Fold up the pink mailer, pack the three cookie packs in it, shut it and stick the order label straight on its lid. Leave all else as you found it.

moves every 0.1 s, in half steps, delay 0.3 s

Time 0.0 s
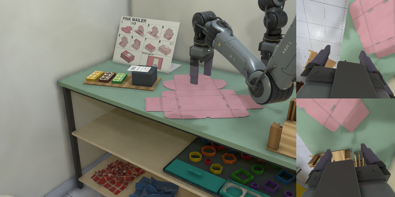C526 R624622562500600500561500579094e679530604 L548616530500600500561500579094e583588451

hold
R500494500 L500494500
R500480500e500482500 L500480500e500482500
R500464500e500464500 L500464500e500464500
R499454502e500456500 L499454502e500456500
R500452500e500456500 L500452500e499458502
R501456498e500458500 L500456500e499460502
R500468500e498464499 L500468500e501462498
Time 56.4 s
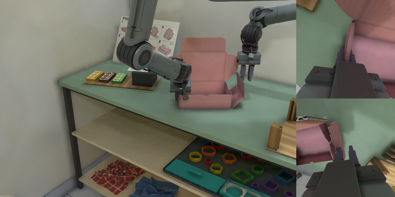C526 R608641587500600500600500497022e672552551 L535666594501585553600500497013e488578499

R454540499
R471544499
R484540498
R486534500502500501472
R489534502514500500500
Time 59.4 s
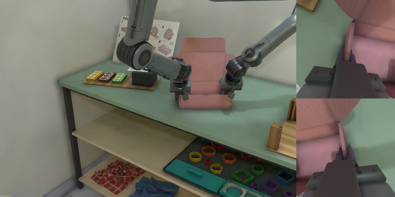C526 R592663592501584555600501497015e657555557 L534666594501585553600500498013e488578499

R500524500
R498526499500500500506
R498526499
R498526499
R498526499
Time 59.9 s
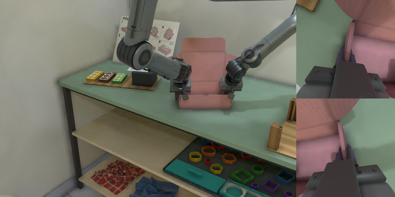C526 R592665592502584554600500497015e656556557 L534666594501585553600500498013e488578499

R498526499
hold
hold
R498522499504500501512 L502508497504500501514
hold
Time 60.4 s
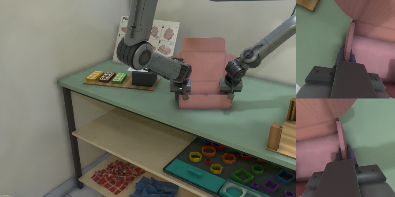C526 R592666592502585553600500496015e656557556 L534666594501585553600500498013e488578499

hold
R500520500506498499500
hold
L501508496503500500500
R502514501507502497507 L501504496503500500537
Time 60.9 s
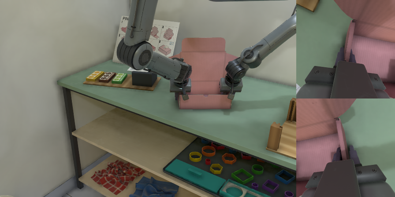C526 R592666592501585552600501496027e656557556 L534666594501585553600501498020e488578499

R502478501e502488511 L501466496
R501434498e527472517 L499422494
R501404498e547464514 L490400503
R510398497e555466502 L476404513
R535420475498500499500e567466489 L447426526
